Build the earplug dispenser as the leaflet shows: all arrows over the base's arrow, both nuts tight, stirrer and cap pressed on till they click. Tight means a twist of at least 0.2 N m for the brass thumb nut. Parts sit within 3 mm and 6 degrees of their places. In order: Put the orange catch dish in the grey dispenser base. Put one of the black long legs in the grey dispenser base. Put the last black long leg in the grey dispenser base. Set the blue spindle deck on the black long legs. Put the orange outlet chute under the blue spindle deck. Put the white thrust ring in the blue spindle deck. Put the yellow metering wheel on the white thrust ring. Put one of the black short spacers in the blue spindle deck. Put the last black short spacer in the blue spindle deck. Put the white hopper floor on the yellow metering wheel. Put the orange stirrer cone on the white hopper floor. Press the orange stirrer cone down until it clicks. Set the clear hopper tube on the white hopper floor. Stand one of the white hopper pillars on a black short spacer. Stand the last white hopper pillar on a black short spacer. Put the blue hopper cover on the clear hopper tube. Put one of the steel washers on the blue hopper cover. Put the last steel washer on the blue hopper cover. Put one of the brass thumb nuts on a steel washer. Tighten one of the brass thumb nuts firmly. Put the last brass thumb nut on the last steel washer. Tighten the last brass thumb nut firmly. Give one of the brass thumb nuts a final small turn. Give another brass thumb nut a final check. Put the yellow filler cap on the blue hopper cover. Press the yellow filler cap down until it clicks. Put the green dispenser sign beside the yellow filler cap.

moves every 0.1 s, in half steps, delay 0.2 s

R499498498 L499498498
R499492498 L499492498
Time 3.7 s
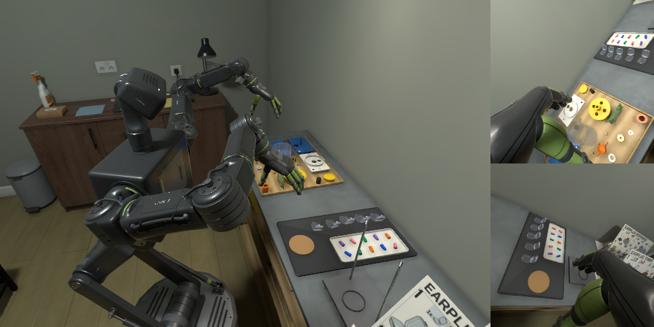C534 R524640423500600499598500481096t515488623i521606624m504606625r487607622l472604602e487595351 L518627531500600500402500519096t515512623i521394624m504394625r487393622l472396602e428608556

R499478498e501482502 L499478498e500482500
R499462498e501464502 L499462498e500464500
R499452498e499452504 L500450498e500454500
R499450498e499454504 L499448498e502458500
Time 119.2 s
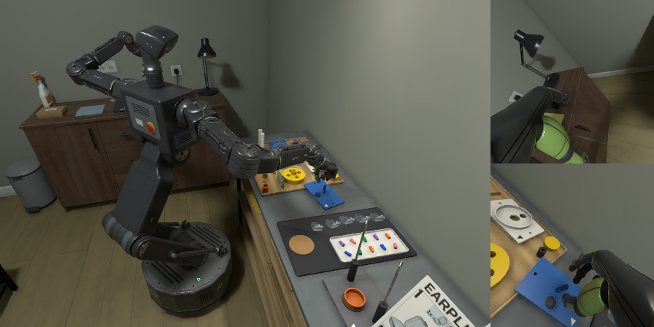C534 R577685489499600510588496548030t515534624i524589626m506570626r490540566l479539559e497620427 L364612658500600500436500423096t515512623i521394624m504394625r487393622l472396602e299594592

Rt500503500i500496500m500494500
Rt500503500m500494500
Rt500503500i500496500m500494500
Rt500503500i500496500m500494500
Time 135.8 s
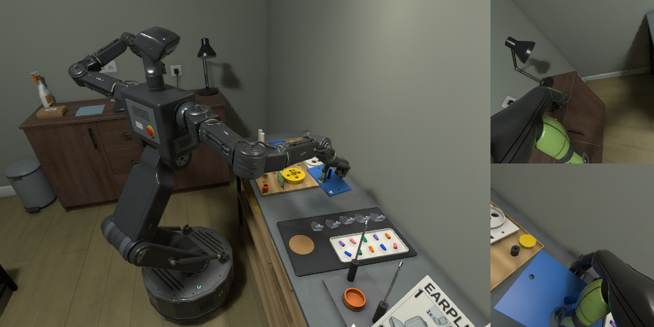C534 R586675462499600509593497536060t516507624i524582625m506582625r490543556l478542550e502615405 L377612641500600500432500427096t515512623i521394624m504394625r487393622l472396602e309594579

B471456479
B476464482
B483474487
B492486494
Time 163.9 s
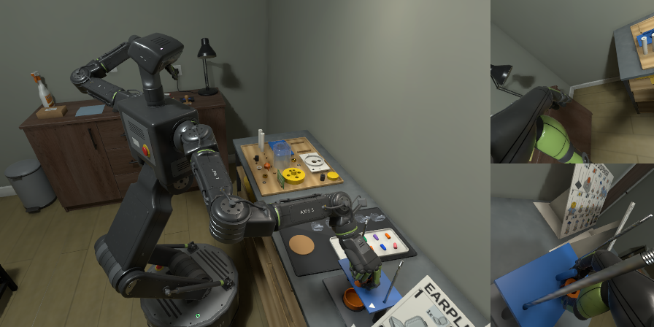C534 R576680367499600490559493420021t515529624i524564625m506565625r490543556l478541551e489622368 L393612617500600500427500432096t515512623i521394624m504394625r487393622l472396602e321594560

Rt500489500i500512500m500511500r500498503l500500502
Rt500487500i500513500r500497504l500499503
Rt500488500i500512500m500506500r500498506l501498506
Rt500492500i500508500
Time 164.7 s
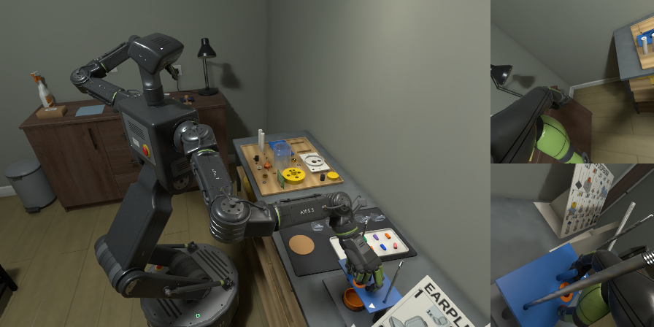C534 R576680367499600490559493420050t515514624i523581625m506575625r490540563l478540557e489622368 L393612617500600500427500432096t515512623i521394624m504394625r487393622l472396602e321594560

R500494502t501516499i500492500m500495499r500500497l501501497
R500488502t501511498i500493499r500500497
R500478502t500493501i500499500m500503501r500500502l500500502
R500470502t499490501r500500502l500500502
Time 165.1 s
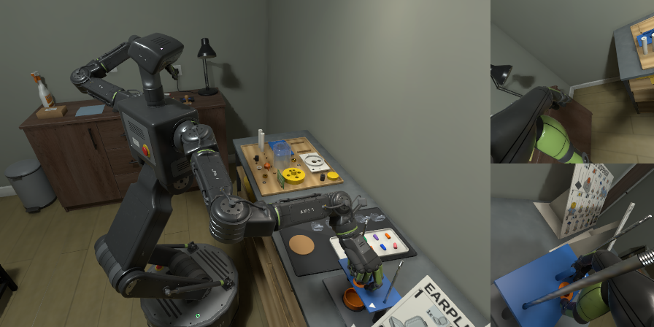C534 R576678367499600491559493420029t516529623i523574625m506571624r490541562l479540556e489622368 L393612617500600500427500432096t515512623i521394624m504394625r487393622l472396602e321594560

R500476502
Rr500500502l500500501
hold
hold
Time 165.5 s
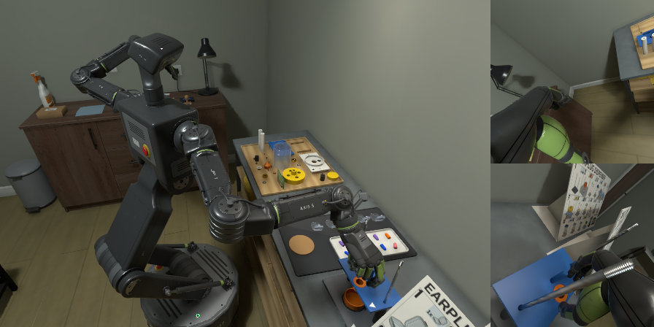C534 R576675367499600491559493420042t515518624i523575625m506575625r490541566l479540559e488621368 L393612617500600500427500432096t515512623i521394624m504394625r487393622l472396602e321594560

R487498505500494500500t500502500m500499500
R470498512500488500500t500507499i500498500m500497499r500500499l500500499
R455496519500484500500t500502500i500499500m500499500l500499500
R448496528500480502500t500506500i500497500m500497500l500500499e445510488
R445498543500474502500t500498500i500499500m500500501r500500501l500500501
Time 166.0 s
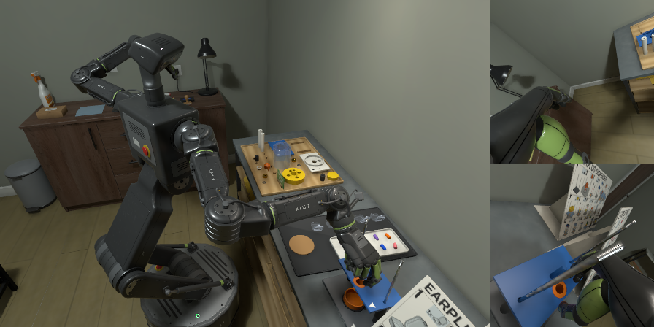C534 R571675369499600490564493423037t515522624i523574625m506573625r490541566l479539559e482621366 L393612617500600500427500432096t515512623i521394624m504394625r487393622l472396602e321594560

R448498560500468502500t500498500
R460496579502466502500m500501500
R473496595502464502500
R485496605502464502500e506502501
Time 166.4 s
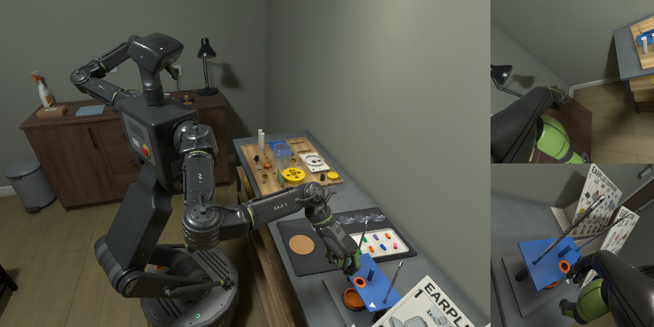C534 R559674382500600491580494441037t515521624i523573625m506573626r490541566l478539560e471622364 L393612617500600500427500432096t515512623i521394624m504394625r487393622l472396602e321594560

R492494609502464502500
R493494607502464502500
R494494609500464502500
R495494607500464502500e550496509
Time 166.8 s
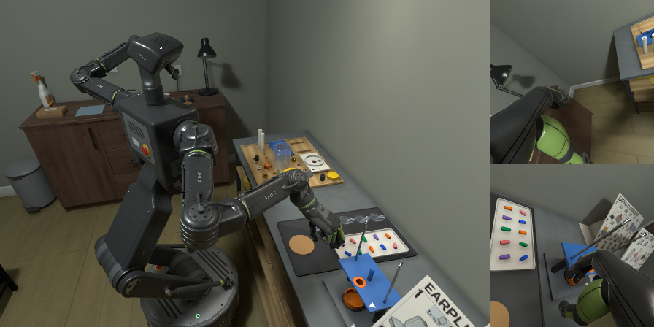C534 R556673402502600492592495461038t515520624i523573625m506573625r490541566l478539560e475621365 L393612617500600500427500432096t515512623i521394624m504394625r487393622l472396602e321594560

R496494609502464502500e558500516
R495494607502466502500e560496515
R495494607502464502500e568490524
R496496609502464502500e573490529
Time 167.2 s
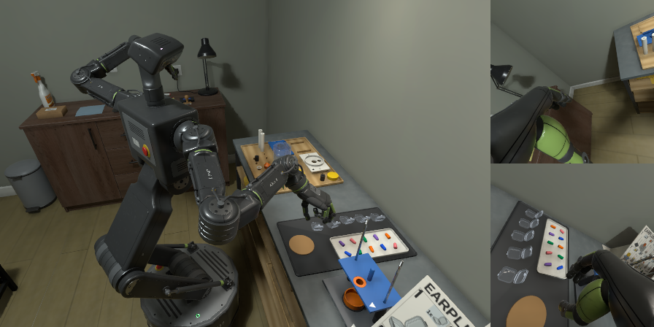C534 R555672427503600493599496490038t515520624i523573625m506573625r490541566l478539560e488620368 L393612617500600500427500432096t515512623i521394624m504394625r487393622l472396602e321594560

R496494609502464502500
R495494607502464502500
R493496607502464502500
R487500606502464500500
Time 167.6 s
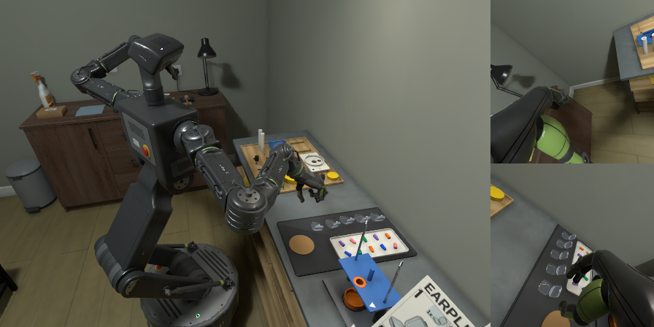C534 R554671451503600495598497517038t515520624i523573625m506573625r490541566l478539560e505617375 L393612617500600500427500432096t515512623i521394624m504394625r487393622l472396602e321594560

R481504605502464500500
R470512601502464502500
R461520597502462502500
R454524590502462502500
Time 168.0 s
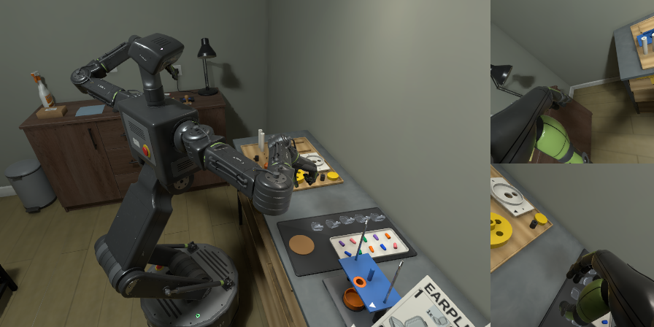C534 R549672473504600497590498543038t515520624i523573625m506573625r490541566l478539560e520613387 L393612617500600500427500432096t515512623i521394624m504394625r487393622l472396602e321594560

R447526589502464502500e552488574 Le500498500
R445528589502464502500
R447528589502464500500
R447530587500464502500
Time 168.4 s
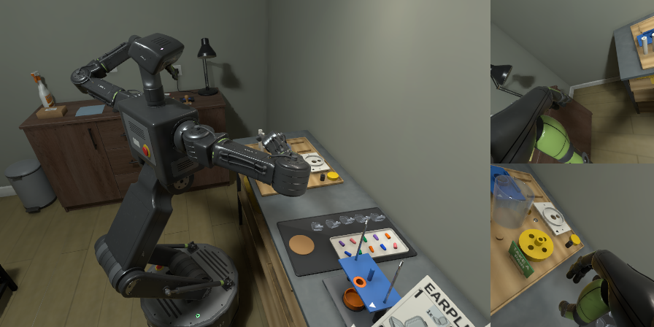C534 R538678493503600499575498566038t515520624i523573625m506573625r490541566l478539560e532611403 L393612617500600500427500432096t515512623i521394624m504394625r487393622l472396602e321594560

R447526587502464502500e535504591
R447528587502464502500e529504592
R447528587502462502500e521510592
R447526587502462502500e514514595
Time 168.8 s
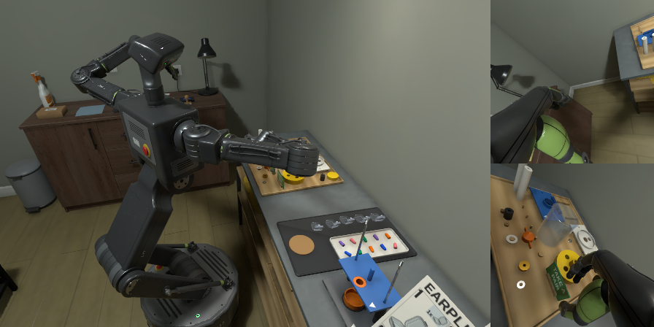C534 R527684513502600501554498584038t515520624i523573625m506573625r490541566l478539560e540612423 L393612617500600500427500432096t515512623i521394624m504394625r487393622l472396602e321594560

R447526587502464502500e509512594
R454526582502468500500e504512587
R461526572502472500500e498514578
R473524562502476502500e494510566
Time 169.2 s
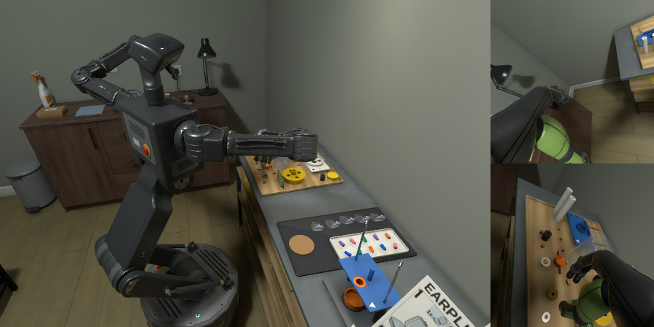C534 R515691531501600501530498595038t515520624i523573625m506573625r490541566l478539560e542615444 L393613617500600500427500432096t515512623i521394624m504394625r487393622l472396602e321595560

R486526547502482502500
R500522533502490500500
R505518517502496500500
R507508507
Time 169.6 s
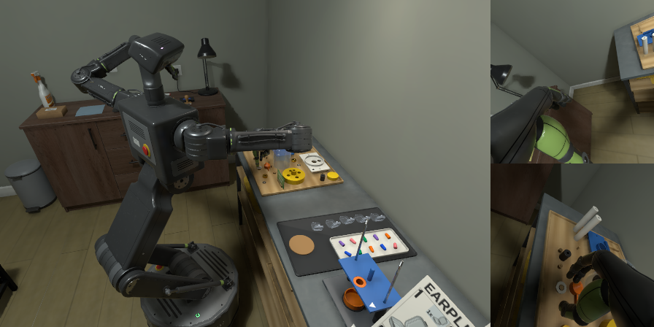C534 R512697543501600502517498599038t515520624i523573625m506573625r490541566l478539560e541617455 L393613618500600500427500432096t515512623i521394624m504394625r487393622l472396602e321594560

hold
R500498498500500500500
hold
hold
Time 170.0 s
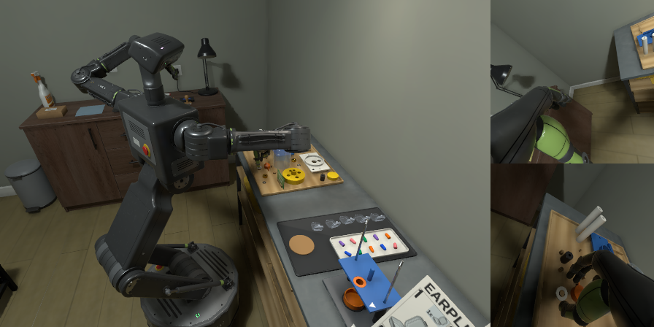C534 R512698544501600503516497599038t515520624i523573625m506573625r490541566l478539560e541618456 L393613617500600500427500432096t515512623i521394624m504394625r487393622l472396602e321594560

hold
hold
R501498496
R501498494
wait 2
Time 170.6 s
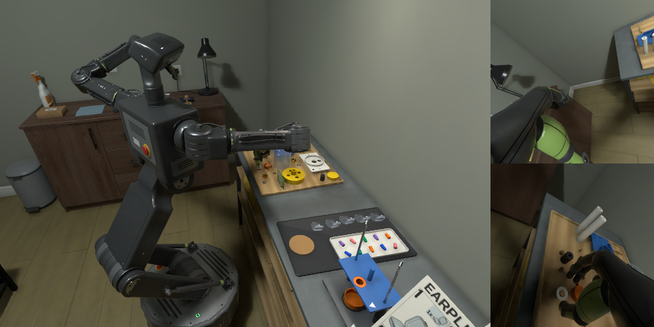C534 R512698544501600503516497599038t515520624i523573625m506573625r490541566l478539560e541618456 L393613617500600500427500432096t515512623i521394624m504394625r487393622l472396602e321594560

hold
R500508498
R500516498
R500524498
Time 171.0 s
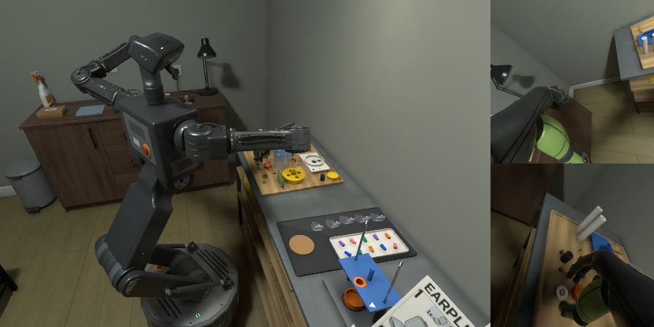C534 R512698543501600503516497599038t515520624i523573625m506573625r490541566l478539560e541619456 L393613617500600500427500432096t515512623i521394624m504394625r487393622l472396602e321594560

R502526498
R502522498
R500512498
R500506498
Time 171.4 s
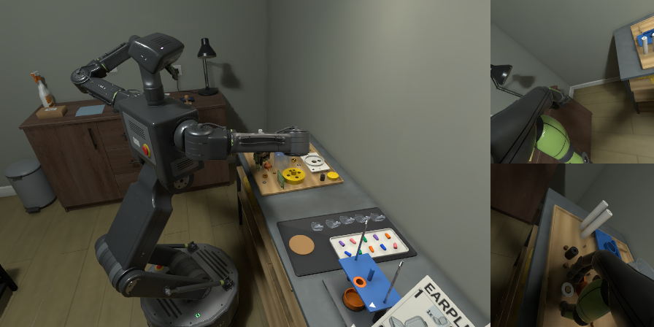C534 R512704543501600502516497599038t515520624i523573625m506573625r490541566l478539560e541623456 L393613617500600500427500432096t515512623i521394624m504394625r487393622l472396602e321594560

hold
hold
Rt500504500i500496500m500495500
hold
Ri500496500m500495500
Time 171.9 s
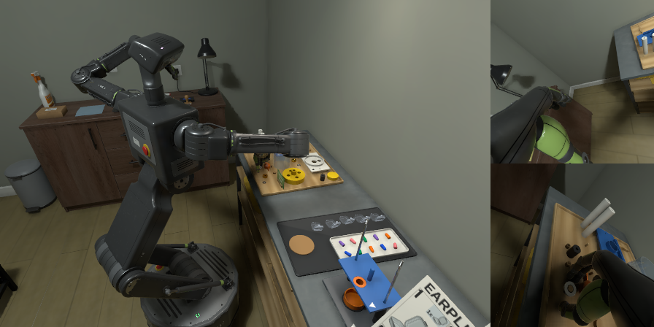C534 R512705543501600503516497599037t515521624i523572625m506572625r490541566l478539560e540623456 L393613617500600500427500432096t515512623i521394624m504394625r487393622l472396602e321594560

Rt500503500i500496500m500495500
Rt500503500i500496500m500495500
Ri500496500m500495500
Rt500503500i500496500m500499499
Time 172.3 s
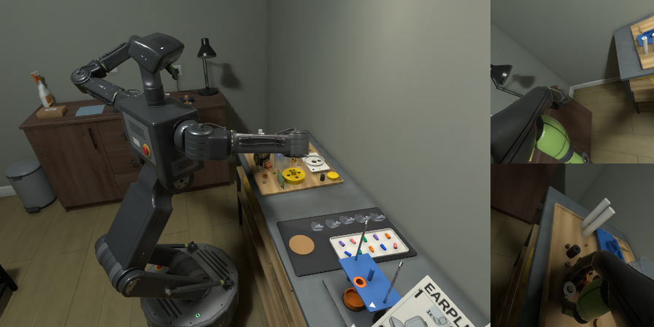C534 R512705543501600503516497599026t515525624i523567625m506566626r490541566l478539560e540623456 L393613617500600500427500432096t515512623i521394624m504394625r487393622l472396602e321594560

R500498498t500503500i500496500m500500499
Rt500503500i500501500
Rt500503500i500501500
Rt500504500
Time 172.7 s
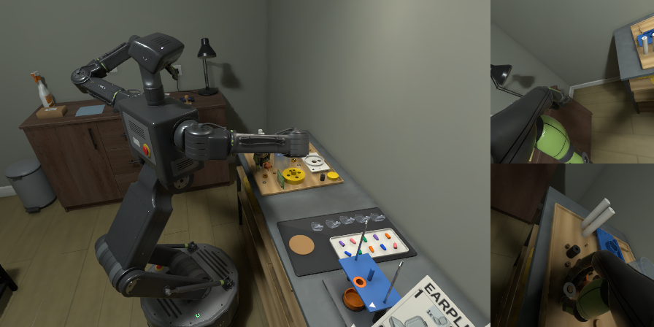C534 R512705544501600503516497599022t515529624i524565626m506566625r490541566l478539560e540623456 L393613618500600500427500432096t515512623i521394624m504394625r487393622l472396602e321594560

Rt500501500i500498500r500500499
Rt500503499i500496499m500497499r500500498l501500498
Rt500502499r500500497
Rt500503499r500500497l501500497
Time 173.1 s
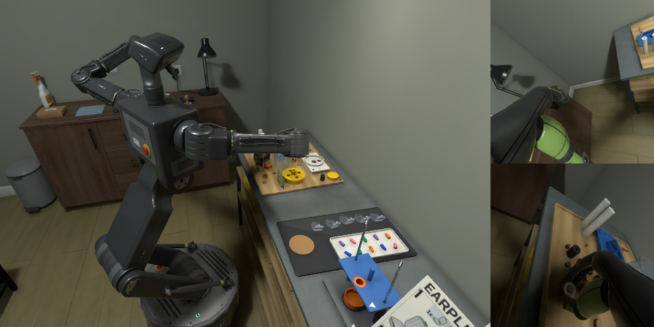C534 R512705543501600503516497599021t515529624i524565626m506566625r490541566l478539559e540623456 L393613617500600500427500432096t515512623i521394624m504394625r487393622l472396602e321594560

Rt500504499r500500497
Rr500500497l500500498
Rl500501498
Rr500501498
R500496498
R500488498
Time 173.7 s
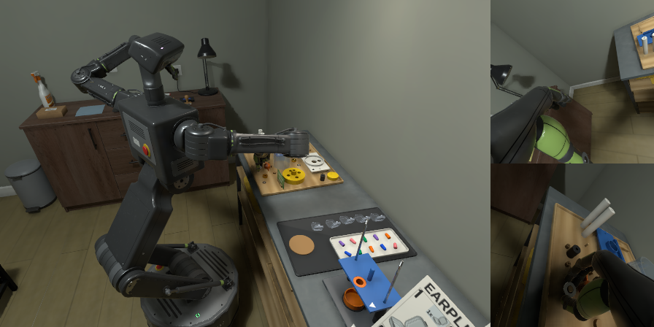C534 R512705543501600503516497599020t515530624i524564625m506565625r490541561l479540555e540623456 L393613617500600500427500432096t515512623i521394624m504394625r487393622l472396602e321594560

R500474498
R500458498e504466499
R500444498
R503428493
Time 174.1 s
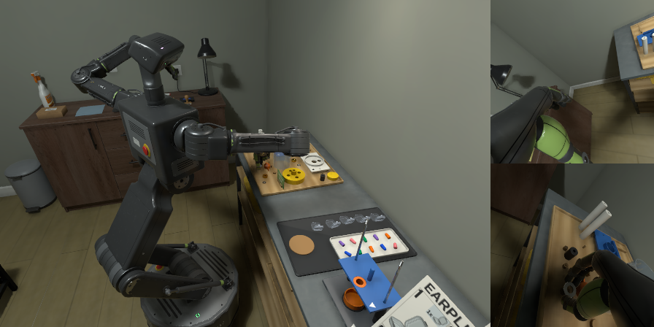C534 R512700543501600503516497599020t515530624i524564625m506565625r490541560l479540555e541620456 L394613617500600500427500432096t515512623i521394624m504394625r487393622l472396602e321594560

R505418485
R514412465500504502500e505438452
R520416445500506500500e502440435
R529430427500508500500
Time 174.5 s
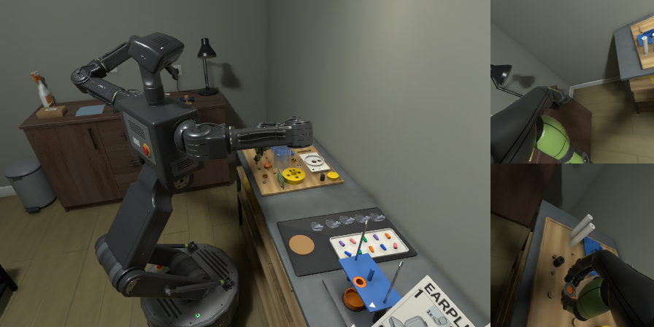C534 R514681539501600503518497598020t515530624i524564625m506565625r490541560l479540555e542608450 L393613618500600500427500432096t515512623i521394624m504394625r487393622l472396602e321594560

R533448413498510500500t501505499m500497499r499500499l500500499
R537462406498512500500t501506499i499497500r499501498l500500498
R539470401498512500500
R541474401498512500500i499496499r500501498l500501498e468502382
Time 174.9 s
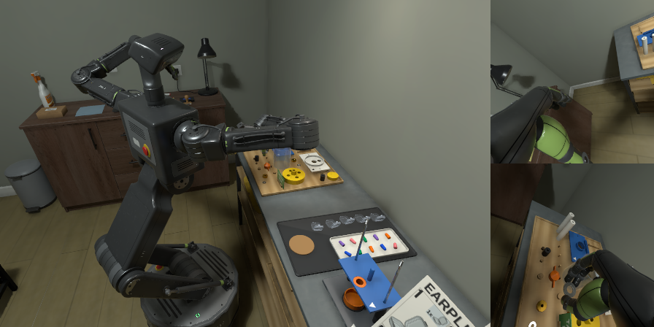C534 R522670520501600503526497597019t515530624i524564626m506564625r490542559l478540554e540602428 L393613617500600500427500432096t515512623i521394624m504394625r487393622l472396602e321595560

R541474401500512500500e456510384
R541472401500514500500
R541472401498514500500
R541472401498512500500
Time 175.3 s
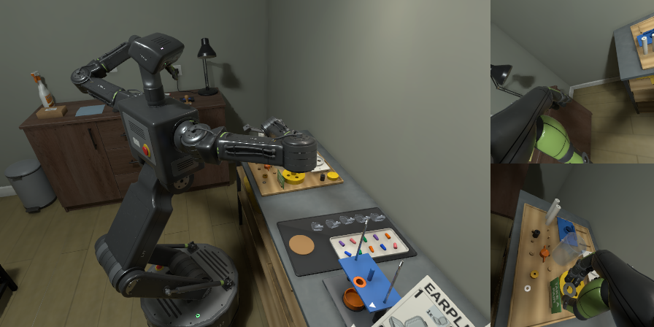C534 R529665502501600503534497594019t515530624i523563625m506564625r490542558l478541552e531605402 L393613617500600500427500432096t515512623i521394624m504394625r487393622l472396602e321594560

R541474403498512500500
R541474401498512500500
R541474401498512500500
R543474403498512500500e428556452
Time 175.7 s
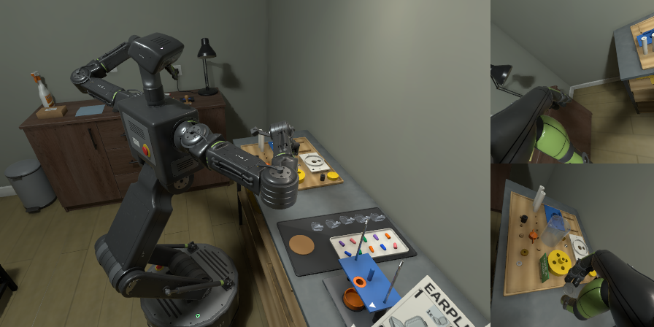C534 R538658478501600503543497590019t515530624i523563625m506564625r490542558l478541552e515616382 L393612617500600500427500432096t515512623i521394624m504394625r487393622l472396602e321594560

R543472403498514500500e435556465
R543472403498514500500
R543472403498512500500
R543474401498512500500
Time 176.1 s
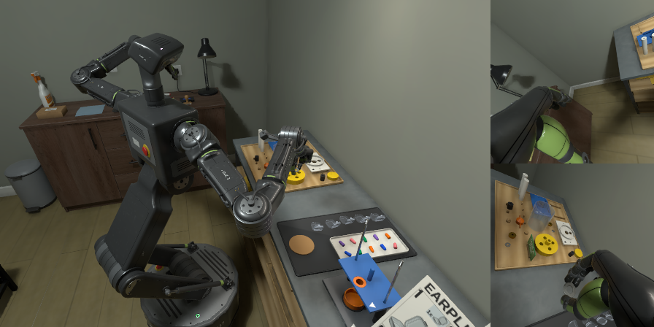C534 R545653460502600503551497586019t515530624i523563625m506564625r490542558l478541552e499627374 L393612617500600500427500432096t515512623i521394624m504394625r487393622l472396602e321594560

R543472401498512500500e466522490
R543472403498514502500e477518494
R543472404498514500500e483510495
R543474404498512500500e489502496
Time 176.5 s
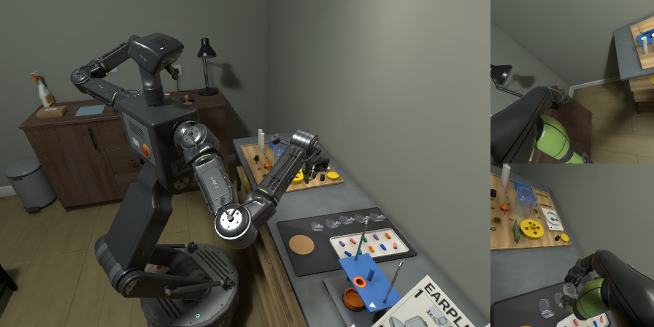C534 R554647438502600503558497581019t515530624i523563625m506564625r490542558l478541552e491632371 L393612617500600500427500432096t515512623i521394624m504394625r487393622l472396602e321594560

R541474405498512500500e496502499
R541472403498512500500e502498500
R541472403498512500500e508492501
R541472405498514500500e513486502
